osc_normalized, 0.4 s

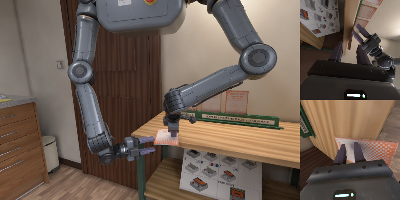R 112 -101 825, 59 8 -80, -80 -11 -60, 26. L 5 -14 801, 62 -79 0, 0 0 100, 44. Base. Camera -692 -223 1164, 94 28 -21, 28 -96 -3

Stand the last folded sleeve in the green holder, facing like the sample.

[0.000, 0.000, 0.000, 0.000, 0.000, 0.000, 0.41, 0.189, -0.236, 0.002, 0.017, -0.009, -0.013, 0.52, 0.000, 0.000, 0.000]
